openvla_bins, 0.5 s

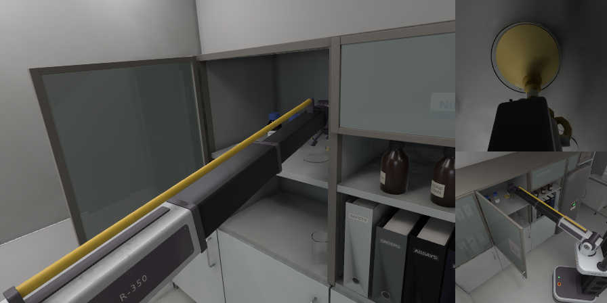R 421 -11 1147, 36 72 59, 66 25 -71, 40. Camera 1504, -9 -95 -30

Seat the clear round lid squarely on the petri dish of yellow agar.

123 115 119 124 126 129 255
